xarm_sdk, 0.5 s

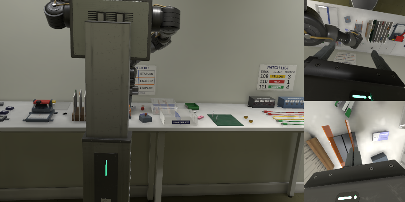R 485 -62 873, 1 0 -100, 12 -99 0, 1. L 451 -80 1360, 0 0 -100, 0 100 0, 110. Base. Camera -1426 -158 1431, 96 -2 -27, -1 -100 4
right.set_servo_cartesian([485.4, -62.1, 873.1, 180.0, -0.3, 7.1])
right.set_gripper_position(11)
left.set_servo_cartesian([450.7, -79.9, 1359.6, 180.0, -0.1, -180.0])
left.set_gripper_position(850)
base.move(0.0, 0.0, 0.0)

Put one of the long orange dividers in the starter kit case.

right.set_servo_cartesian([465.1, -171.1, 924.7, 179.8, -0.1, 41.0])
right.set_gripper_position(3)
left.set_servo_cartesian([450.4, -80.4, 1359.7, 180.0, 0.0, -180.0])
